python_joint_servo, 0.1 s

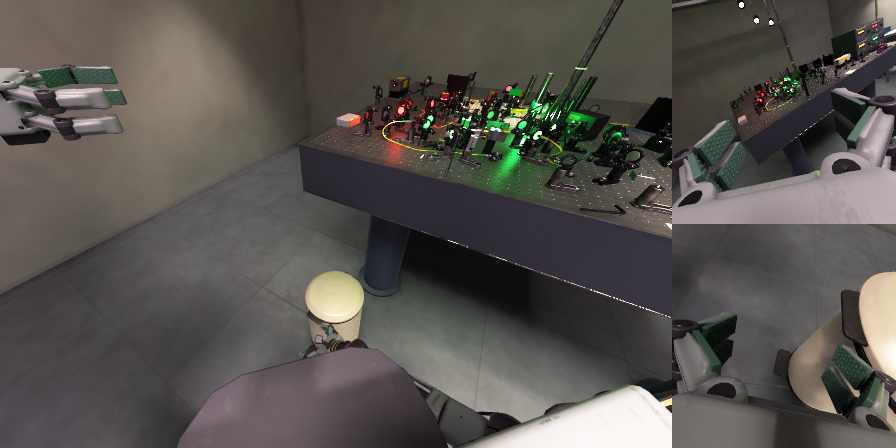R joints 2 15 -39 73 -152 18 -18, 508 -36 321, 57 47 -67, 63 -77 0, 112. L joints 45 41 -1 109 -68 72 -30, 545 195 1157, 29 -96 -7, -96 -28 -8, 112. Torso joints 140. Camera 107 -19 1236, 74 -18 -64, -24 -97 0
right.servo_j([0.033, 0.267, -0.674, 1.275, -2.647, 0.318, -0.307])
right.gripper.move(0.112)
left.servo_j([0.790, 0.720, -0.025, 1.904, -1.185, 1.257, -0.527])
left.gripper.move(0.112)
torso.move(0.140)

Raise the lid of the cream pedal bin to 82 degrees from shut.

right.servo_j([0.080, 0.235, -0.699, 1.189, -2.624, 0.289, -0.324])
